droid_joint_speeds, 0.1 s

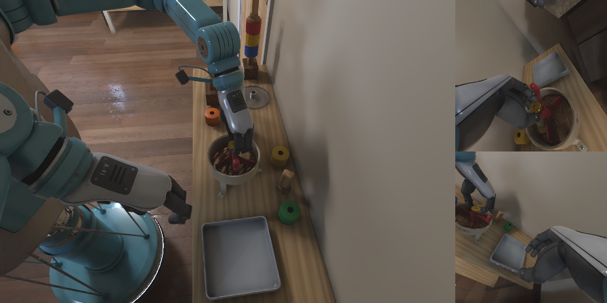R joints 94 27 -74 129 -124 108 -89, 439 -68 243, 0 0 -100, 100 0 0, 36, tips 15 22 124, 24 72 126, 6 72 125. L joints 89 49 -88 100 85 -49 -6, 538 154 133, 0 1 -100, -56 83 1, 15, tips 12 -32 123, 25 -64 125, 6 -60 124. Torso joints 256. Base. Camera 562 -191 586, -7 58 -81, 99 11 -1

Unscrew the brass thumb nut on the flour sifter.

[0.00, 0.00, 0.00, 0.00, 0.00, 0.00, 0.00, 0.62, 0.000, 0.000, 0.000, 0.000, 0.000, 0.000, 0.000, 0.000, 0.000, -0.05, -0.06, 0.01, 0.55, -1.59, -0.65, 2.67, 0.99, 0.004, 0.011, 0.008, 0.000, 0.000, 0.000, -0.003, -0.011, 0.010, 0.000, 0.000, 0.000, 0.00]
